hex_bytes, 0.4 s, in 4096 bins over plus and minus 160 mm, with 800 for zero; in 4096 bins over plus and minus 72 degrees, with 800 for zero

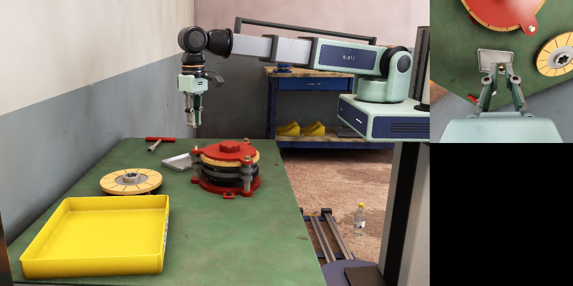R -62 244 1056, 0 100 -1, -61 -1 -79, 12. Base. Camera 401, 0 28 96, 100 0 0

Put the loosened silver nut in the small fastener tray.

5FA6989C67FB801CE6FFD800800800
